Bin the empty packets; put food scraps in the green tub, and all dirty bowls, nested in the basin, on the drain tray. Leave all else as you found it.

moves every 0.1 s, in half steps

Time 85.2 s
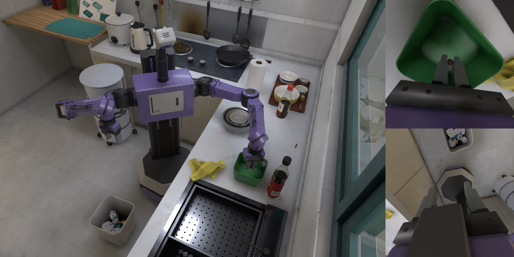C545 R403742471500600500413500550059e336722508 L574766447500600500400500491013e580719530

L500544500
L500518500498500501515
hold
hold
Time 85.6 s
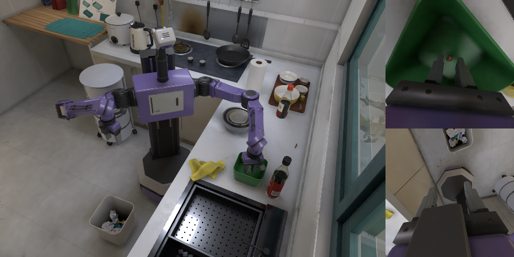C545 R403742471500600500413500550059e336722508 L574771447500600500400500491028e581721531

hold
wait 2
L500474500
L500446500
L498414501
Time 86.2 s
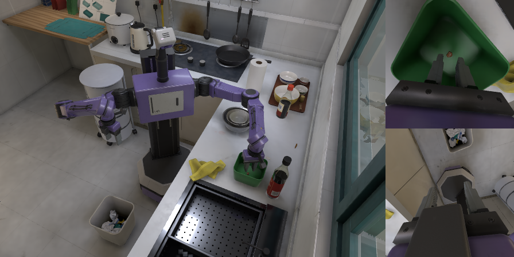C545 R403742471500600500413500550059e336722508 L574765447500600499400500491028e581719531

L499398503
L502392506502494499500
L504402511502484499500e488458496
L509434522502466499500
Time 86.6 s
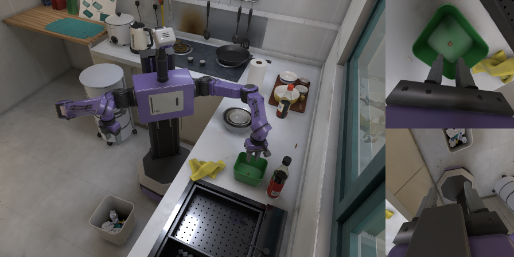C545 R403742471500600500413500550059e336722508 L575747448500600500401500484028e578710530

L515470531502450499500
L519494537504438499500
L519500537504436499500
L521500537504436499500
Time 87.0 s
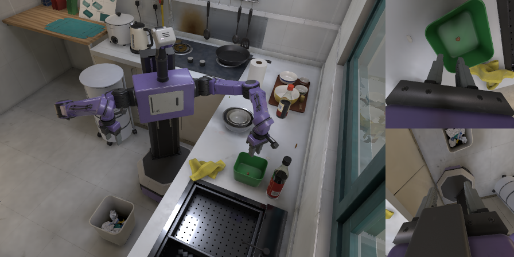C545 R403742471500600500413500550059e336722508 L578745455501600502414502449028e581707535

L521498537504436499500
L523498536502436499500e515494531
L524498533502436499506e513496532
L526500533502436499500e512498530
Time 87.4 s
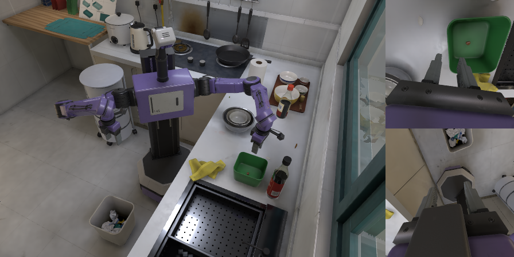C545 R403742471500600500413500550059e336722508 L582744461501600503442503419034e583705541

L528500532502436499505
L530500531501436497500
L530502531501436497505
L533502528499436498500
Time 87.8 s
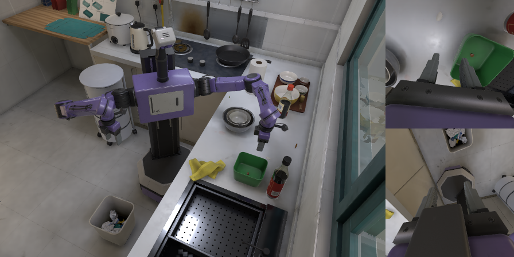C545 R403742471500600500413500550059e336722508 L588744467500600504480504402044e585704547

L533502528500436500504
L536502526500436500500
L536504526500436500505e509504522
L540504525499436498500e510508524
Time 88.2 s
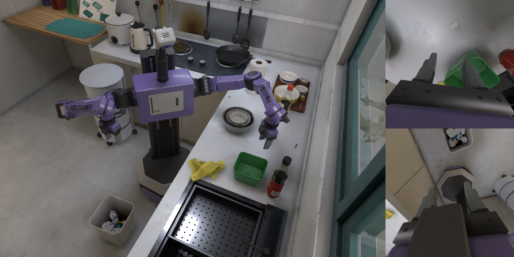C545 R403742471500600500413500550059e336722508 L594745472499600503521503402053e587704552

L542506524499436498505
L544506523499436498500
L544508523498436501504
L546508523498436501500
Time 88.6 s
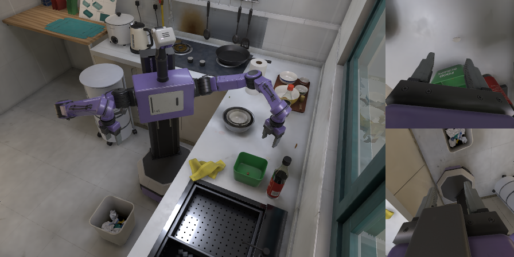C545 R403742471500600500413500550059e336722508 L602746476498600502559502419062e588705556

L548508522497436499505
L549510521497436499500
L550512523497436499504
L549514521497438499500
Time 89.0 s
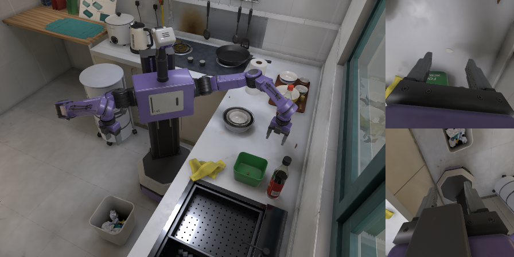C545 R403742471500600500413500550059e336722508 L611748480499600499586501449071e589706560

L551514520497438499500e505512513
L554514522497436499500e505514513
L554516522497436499500
L556518521497436499500
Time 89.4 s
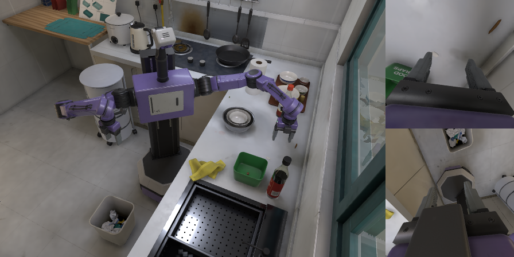C545 R403742471500600500413500550059e336722508 L621751484500600497599500488071e590708562

L556520521497436499500
L558520520497436499500
L558522522497436499500
L558522522497438499500
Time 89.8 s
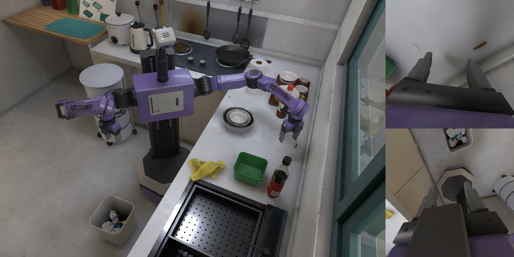C545 R403742471500600500413500550059e336722508 L631755487501600496597500524071e590708563

L559524524497438499500
L559526524497436499500
L562528525497436499500
L562528525497438499500e501510487
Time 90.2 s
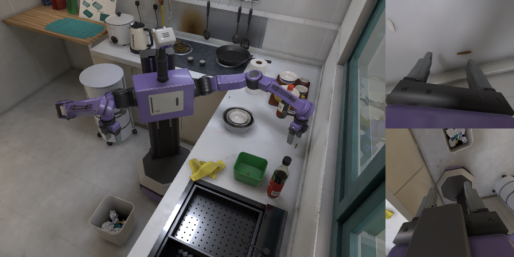C545 R403742471500600500413500550059e336722508 L643760492504600496576500565071e590709562

L560528526499442498500e500514485
L548524522499450498500
L536518516499464498500
L520510507499480498500
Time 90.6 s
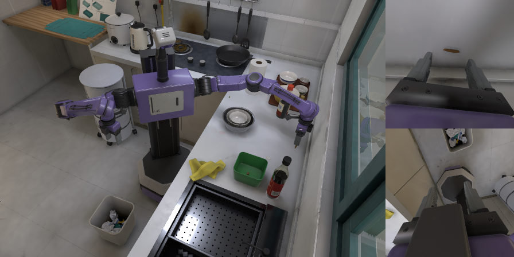C545 R403742471500600500413500550059e336722508 L652764496505600496554500584071e590711559

hold
L500500500
hold
hold
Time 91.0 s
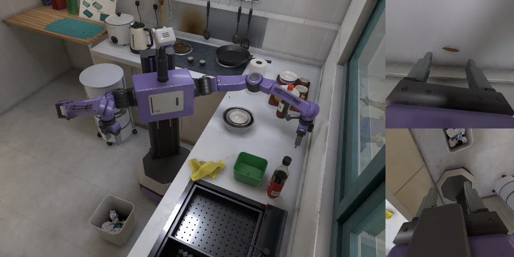C545 R403742471500600500413500550059e336722508 L652765496506600496552500585071e590711558

L501514502
L501530502
L503546501
L503552501
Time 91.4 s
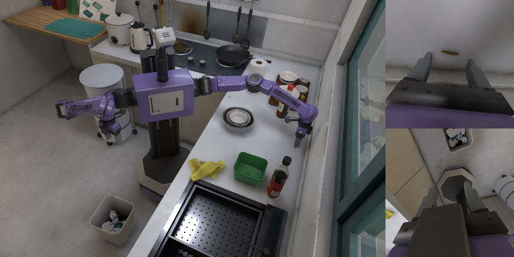C545 R403742471500600500413500550059e336722508 L652770496506600496553500585071e591712559

L504548500
L502538499
L502522499
hold
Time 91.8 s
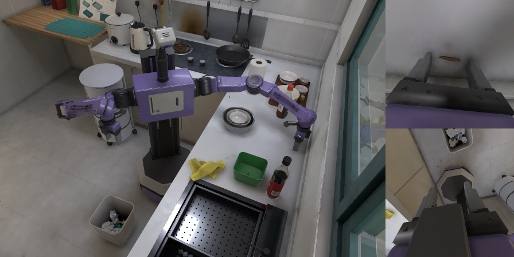C545 R403742471500600500413500550059e336722508 L653777496506600497553500585071e591714558

hold
hold
L500502500
L500506500
L500510500
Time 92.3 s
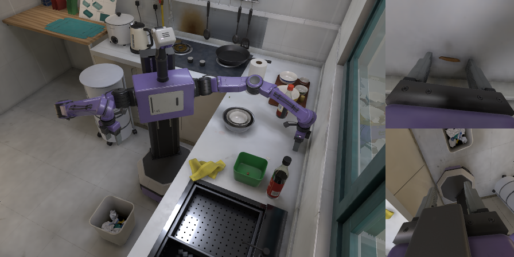C545 R403742471500600500413500550059e336722508 L653777496506600496553500585071e591715558

L500512500
L500512500
L500500500
hold
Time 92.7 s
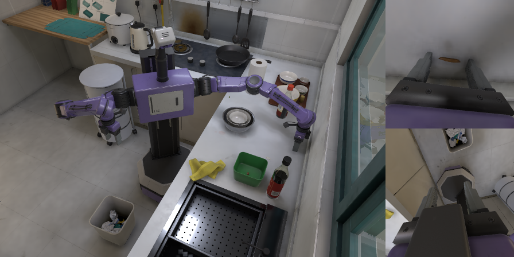C545 R403742471500600500413500550059e336722508 L653778496506600497553500585071e591715558

hold
hold
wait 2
L499500498
L499502498500500500467
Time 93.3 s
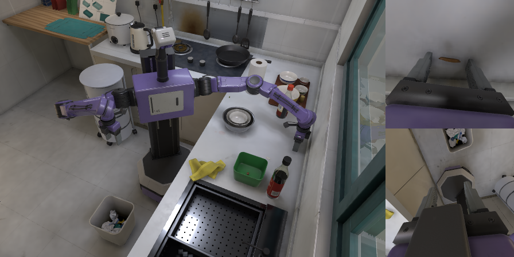C545 R403742471500600500413500550059e336722508 L653778496506600497553500585071e591715558

hold
hold
hold
L500498500
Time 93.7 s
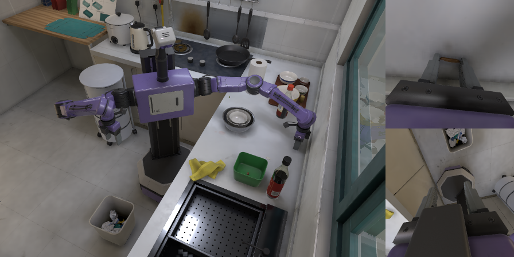C545 R403742471500600500413500550059e336722508 L653778496506600497553500585041e591715558

L500476500
L496448501500500500496
L487424501
L471418497
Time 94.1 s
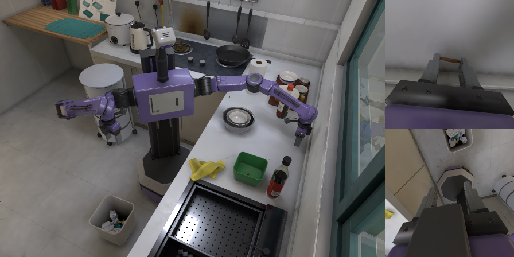C545 R403742471500600500413500550059e336722508 L652770496506600496553500585041e591712559

L431440483
L392470466e502494549
L364490456e504506543
L354496453e501502530
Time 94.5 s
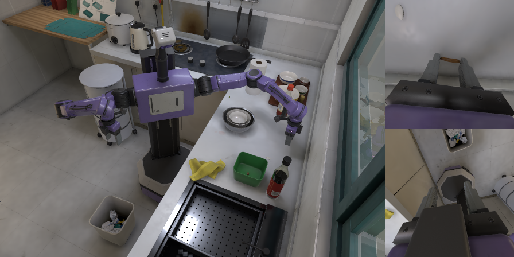C545 R403742471500600500413500550059e336722508 L635762491507600496553499585041e591710567

L352496454
L350496453
L350496453
L351498452499500503500e490468474
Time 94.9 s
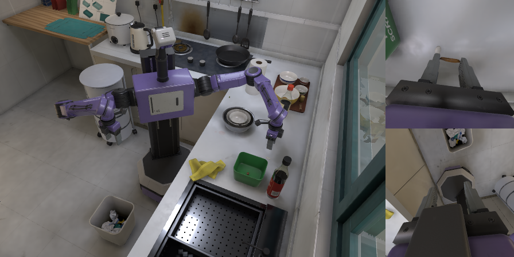C545 R403742471500600500413500550059e336722508 L608761482507600497553499585041e590707567

L354498453e486464465
L360498457e482462455
L382498463e481464458
L412498473e483474464
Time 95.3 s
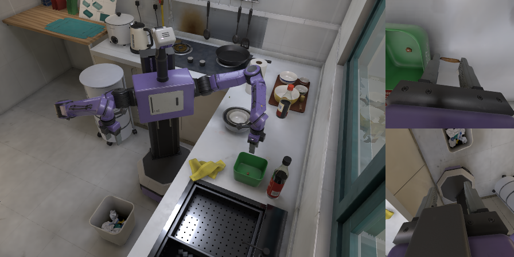C545 R403742471500600500413500550059e336721508 L581761474507600496552500585041e587700560

L450500483
hold
hold
hold
hold
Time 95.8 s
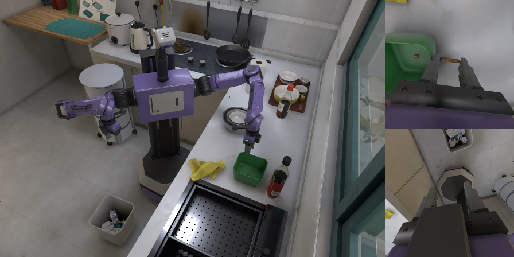C545 R403742471500600500413500550059e336722508 L577761472506600496552500585041e586698558

hold
R500492500e500492500 L500492500e499492498
R500480500e500480500 L500480500e499478498
R500464500e500464500 L500464500e499462498
R500450500e500454500 L498450501e500452500
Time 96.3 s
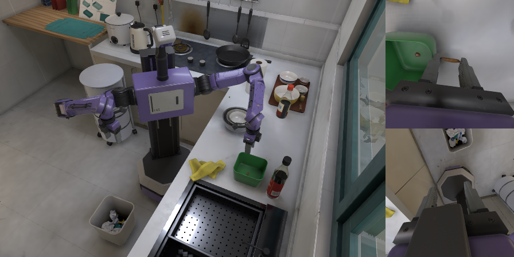C545 R403739471500600500413500550059e336718508 L577757472506600496552500585041e586695557

R500440500e501446497 L498438501e498446501
R500438500e503448497 L500438500e498446501
R500446500e501450497 L502444499e497448499
R500454500e500454500 L500454500e499452498
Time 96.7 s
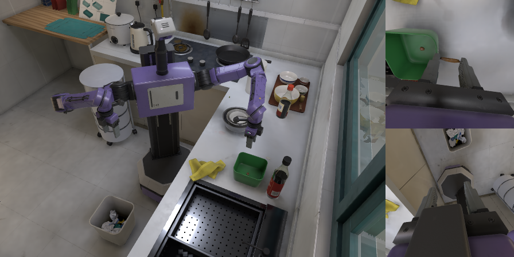C545 R403729471500600500413500550059e336709507 L577747472506600496553500585041e585685558

R500456500e499454503 L500456500e500454500
R500454500e500454500 L500456500e500456500
R500456500e500456500 L501458502e500458500
R500458500e500458500 L501458502e500458500
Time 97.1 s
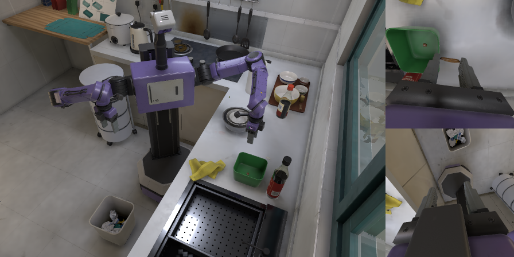C545 R403720471500600500413500550059e336700507 L577738472506600496552500585041e585677557

R500458500e500458500 L500458500e500458500
R500458500e500458500 L500458500e501458497
R500456500e498456501 L500456500e501456497
R500462500e497456503 L500462500e502456499
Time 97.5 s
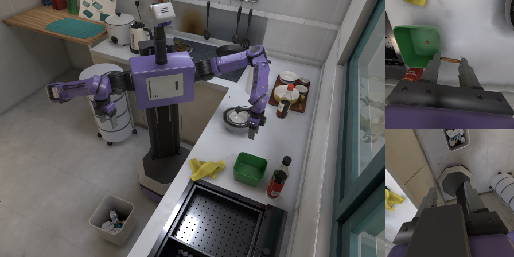C545 R403712471500600500413500550059e336692507 L577730472506600496553500585041e586669558

R498472501e496462506 L500472500e502462499
Le502480499
R501496502
hold
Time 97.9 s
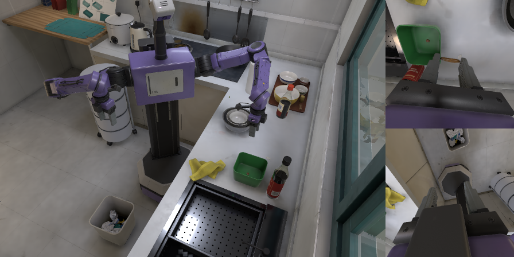C545 R403709471500600500413500550059e336688508 L577727473506600496553500585041e586664557

hold
hold
hold
B500500499
B500500492
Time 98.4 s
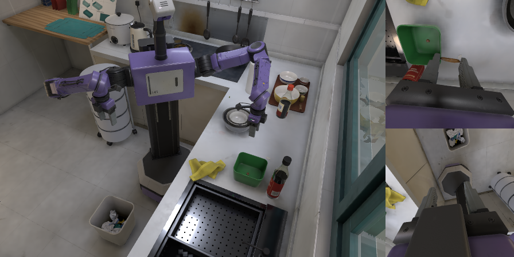C545 R403708471500600500413500550059e336688508 L577727472506600496553500585041e586664557

B500500480
R498500501 L497498499 B500500466
R496500500 B500500454
L495498498 B500500444
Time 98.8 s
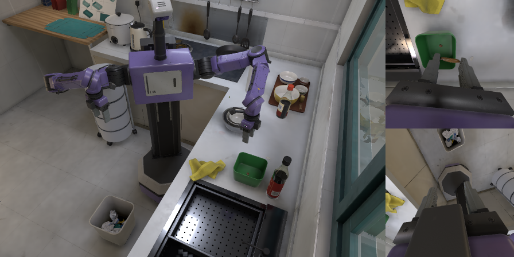C545 R395708476500600500418500557059e331688518 L568727462505600495560500580041e584664546

R496500501 B500500436
B500500429
B500500424
B500500421
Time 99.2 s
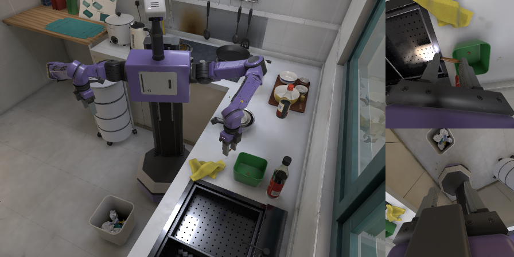C545 R374708493500600500433500574059e323688545 L540727439504600494576500564041e576664521

L498498501 B500500420
B500500421
B500500425
L500500500 B500500432
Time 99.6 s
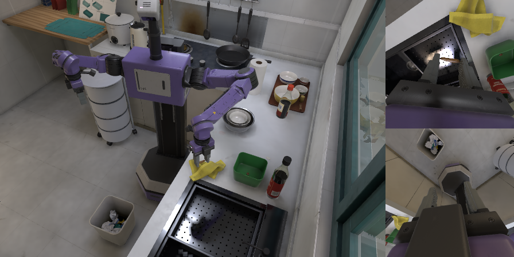C545 R360709511500600500449500586059e320688576 L512727425503600494588500548041e562664495

B500500440
L502500499 B500500449
B500500460
L504500500 B500500472
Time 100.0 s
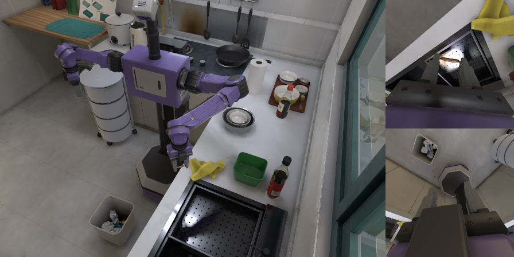C545 R352709527500600500463500593059e323688597 L489727419502600493594500534041e549664479

R501500497 B500500485
R503498497 L504500500 B496500495
B484500500
R503498501 B468500501
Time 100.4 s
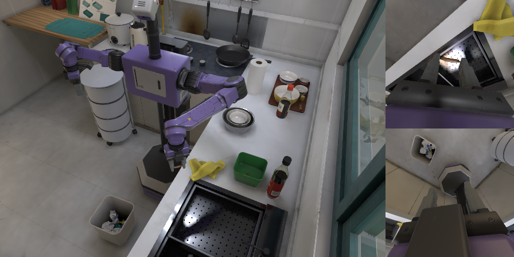C545 R353709531500600501466499594059e324688602 L486728420502600494595500531041e547664479

B454500501
L505492513 B446500501
B445500500
B452500500
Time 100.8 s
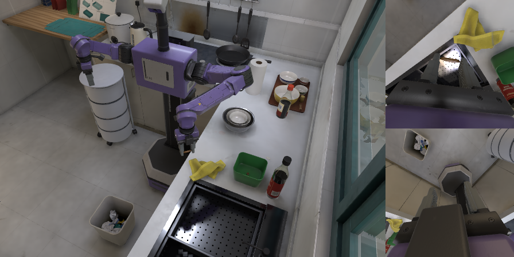C545 R363708553500600500466500594059e333688621 L497726442502600493595501531041e557664499

B464500500
B481500500
hold
hold
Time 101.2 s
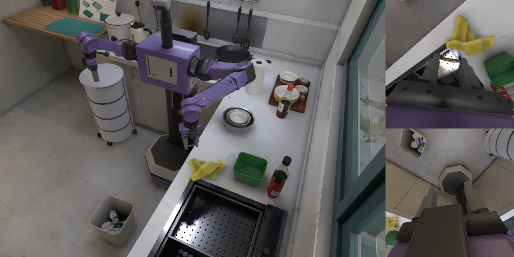C545 R366708559500600500466500594059e337688630 L500726448502600493595501531041e561664508

hold
hold
hold
L527504502503508501500
